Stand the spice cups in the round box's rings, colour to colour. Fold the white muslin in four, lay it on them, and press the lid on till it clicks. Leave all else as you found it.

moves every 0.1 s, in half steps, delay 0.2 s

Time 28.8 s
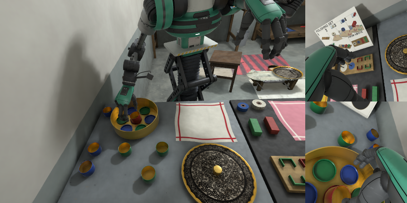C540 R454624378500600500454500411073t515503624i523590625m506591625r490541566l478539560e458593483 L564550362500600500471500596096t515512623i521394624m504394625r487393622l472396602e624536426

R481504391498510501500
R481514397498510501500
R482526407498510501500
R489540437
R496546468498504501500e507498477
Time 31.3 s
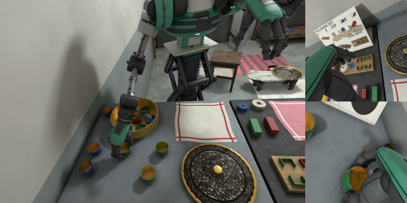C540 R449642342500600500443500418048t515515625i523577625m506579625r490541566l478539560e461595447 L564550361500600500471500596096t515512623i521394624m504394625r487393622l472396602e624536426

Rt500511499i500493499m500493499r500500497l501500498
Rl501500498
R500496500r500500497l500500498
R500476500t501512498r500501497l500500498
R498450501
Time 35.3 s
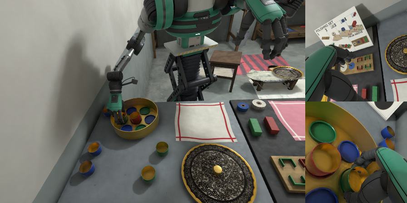C540 R438640390499600498492498400046t515516625i524575626m507577624r489543556l478542551e457585496 L564550362500600500471500596096t515512623i521394624m504394625r487393622l472396602e624536426

R497508503t501509498i500496499
R497502503t500503500i500499500m500499500
R497502503t500499500i500501500m500501500
R497502503t500499500m500501500
Rt500499500i500502500m500502500
Rt500498500i500503500m500503500
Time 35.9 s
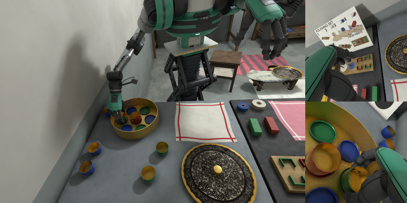C540 R438640390500600499492499400048t515514625i524576626m507578624r489543556l478542551e457585496 L564550361500600500471500596096t515512623i521394624m504394625r487393622l472396602e624536426

Rt500495500i500508500m500507501r500499501l500499501
Rt500490500i499515500m500514501r500499502l501497503
Ri499515499m499517501r500498506l500499503
Ri500507500m500507501r500499504l501499506
Ri501500500m500499501l501499505
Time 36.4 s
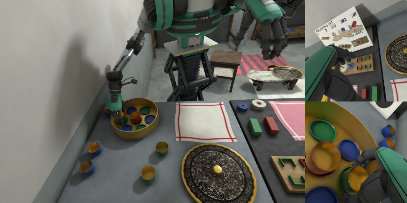C540 R438640391500600500492500400061t515509625i524585626m507585625r490542557l478541552e456585496 L564550361500600500471500596096t515512623i521394624m504394625r487393622l472396602e624536426

Ri501499500m500496500r501498503l501499504
Rr501498503l501500504
R500488500r500499503l501500504
R500466500
R510448499r500501501l500500501
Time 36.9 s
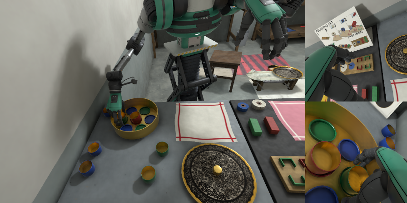C540 R438640391500600500491500400072t515503624i524590625m506590625r490539563l479539558e456585496 L564550361500600500471500596096t515512623i521394624m504394625r487393622l472396602e624536426

R528442495500502500500r500501501l500500499
R550456493500504500500r500501501
R570480489500506500500
R574498488500506500500
R566504490500506500500
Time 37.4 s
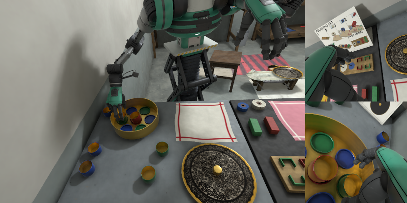C540 R443629390500600500490500400072t515503624i524590625m506590625r490540565l479539560e456585497 L564550361500600500471500596096t515512623i521394624m504394625r487393622l472396602e624536426

R546502492
hold
hold
R500500500
hold
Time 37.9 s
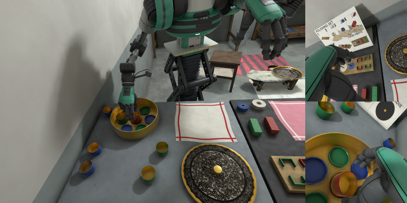C540 R456629388500600500486500401072t515503624i524590625m506590625r490540566l479539560e462589496 L564550361500600500471500596096t515512623i521394624m504394625r487393622l472396602e624536426

R501504502t500502500i500497500m500497500
R501518502t500505500i500495500m500495500
R501534502i500494500m500495500
R501540502t500504500i500495500m500495500
R501536502t500504500i500495500m500495500
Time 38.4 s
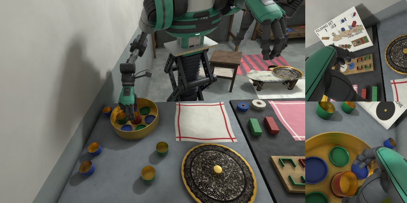C540 R456631388500600500486500401068t515505625i524588625m506588625r490540566l479539560e462589496 L564550361500600500471500596096t515512623i521394624m504394625r487393622l472396602e624536426

R501522502t499504500i500495500m500495500
R500508500t499504500i500495500m500495500
Rt500504500i500495500m500495500
R500500500t500504500i500495500m500495500
Rt500504500i500495500m500495500
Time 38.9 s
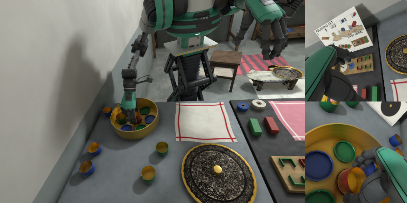C540 R456638388500600500486500401054t515511624i524580625m506580625r490540566l479539560e464590496 L564550361500600500471500596096t515512623i521394624m504394625r487393622l472396602e624536426

Rt500499500i499500500m500499500
Rt501504500i499499500m500499500l500500499
Rt501510499i499497499m500498499r500500498l500500497
Rt501513499i500495500m500496499r500500497
Rm500495499l501500497
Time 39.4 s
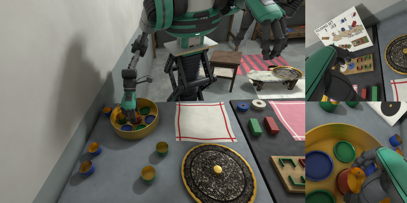C540 R456638388500600500486500401050t515512625i524577625m506576625r490540566l479539560e464590496 L564550361500600500471500596096t515512623i521394624m504394625r487393622l472396602e624536426

Rt500512498i500493499m500493498r500500497l501501497
R500498500i499492499r500500497
R500488500l500500498
R500480500m500493499r500500497l500500498
R500482500
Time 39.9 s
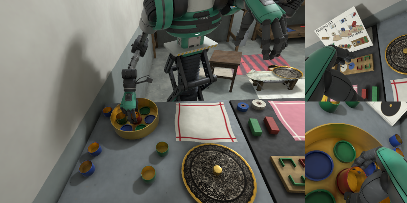C540 R456638388500600500486500401047t515514624i524575625m506576625r490540561l479540555e464590496 L564550361500600500471500596096t515512623i521394624m504394625r487393622l472396602e624536426

Rt501513499m500494499r500501497l500501498
hold
hold
R497508499r499501499l500501499
R496516499
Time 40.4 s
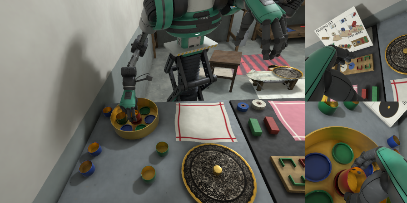C540 R456635388500600500486500401046t515514624i524575626m506575625r490541558l479541552e463589497 L564550361500600500471500596096t515512623i521394624m504394625r487393622l472396602e624536426

R497522499
R500522500r500501499
hold
R499506503
hold
